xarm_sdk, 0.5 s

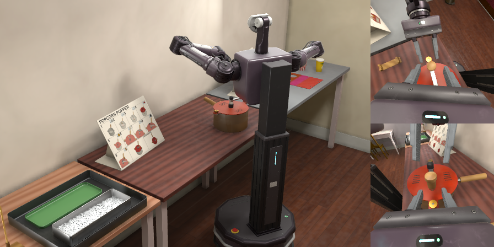R 352 -87 970, -25 85 -47, 96 28 0, 48. L 341 -33 1038, -3 -56 -83, -100 3 1, 58. Base. Camera -2175 1415 2146, 83 -36 -43, -39 -92 0
right.set_servo_cartesian([351.9, -86.6, 970.4, -179.7, -61.9, 106.2])
right.set_gripper_position(368)
left.set_servo_cartesian([340.5, -33.4, 1037.9, 179.3, -34.0, -91.5])
left.set_gripper_position(448)
base.move(0.0, 0.0, 0.0)

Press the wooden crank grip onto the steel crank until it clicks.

right.set_servo_cartesian([362.1, -122.7, 1001.6, -179.5, -62.1, 106.1])
left.set_servo_cartesian([340.8, -22.0, 1083.2, 179.2, -33.9, -91.5])
base.move(-0.1, -0.1, 0.0)
